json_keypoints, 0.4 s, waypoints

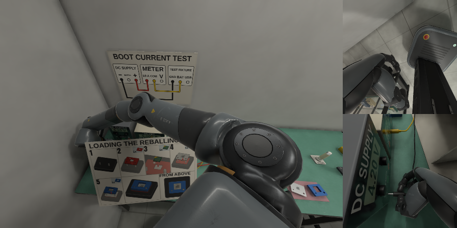R 628 -93 797, 64 -21 -74, -76 -33 -56, 0, tips 16 36 108, 25 57 109, 6 44 66, -13 42 59. L 102 225 724, -66 -65 -39, 0 -52 85, 29, tips 17 -15 108, 27 -77 109, 6 -44 75, -13 -40 67. Base. Head -43 45. Camera 110 -55 1447, 52 -49 -70, -68 -73 0
{"right": {"points": [551.4, -67.6, 885.5, 635.6, -90.1, 802.4, 620.4, -96.7, 791.2], "thumb": [15.7, 35.6, 107.6], "index": [24.8, 56.5, 109.4], "middle": [5.6, 44.4, 66.4], "ring": [-13.4, 41.7, 59.1]}, "left": {"points": [180.4, 302.8, 771.3, 101.9, 212.7, 744.8, 101.7, 238.1, 703.4], "thumb": [17.4, -15.2, 108.3], "index": [26.7, -77.0, 109.4], "middle": [5.6, -43.6, 74.9], "ring": [-13.1, -40.4, 66.6]}, "base": [0.0, 0.0, 0.000], "head": [-0.749, 0.777]}

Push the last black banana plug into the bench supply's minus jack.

{"right": {"points": [553.3, -68.6, 888.0, 637.1, -91.4, 804.6, 621.9, -98.0, 793.4], "thumb": [16.9, 42.2, 104.5], "index": [23.8, 49.0, 105.4], "middle": [5.6, 45.4, 63.2], "ring": [-13.4, 42.7, 57.6]}, "left": {"points": [180.1, 302.7, 771.7, 101.6, 212.7, 744.7, 101.7, 238.4, 703.1], "thumb": [17.5, -15.8, 108.4], "index": [26.7, -77.3, 109.2], "middle": [5.6, -43.9, 74.5], "ring": [-13.0, -39.9, 66.4]}, "base": [0.2, 0.0, -0.001], "head": [-0.747, 0.777]}
